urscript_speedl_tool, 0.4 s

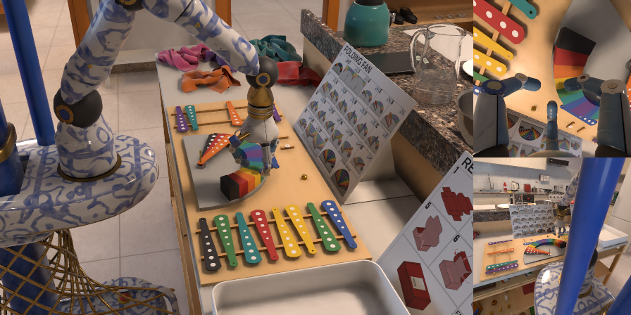R 42 688 1074, -3 100 2, -32 -3 95, 40, tips 0 -28 133, 25 14 133, -24 14 133. Base. Camera 1573, -1 52 85, 100 2 0

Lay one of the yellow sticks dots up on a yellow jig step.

speedl(in_tool([-0.067, -0.270, 0.000, 0.04, -0.02, -0.47]), a=5)
rq_move(183)
set_thumb([0.000, 0.000, 0.000])
set_index([0.000, 0.000, 0.000])
set_middle([0.000, 0.000, 0.000])
set_base([0.000, 0.000, 0.000])
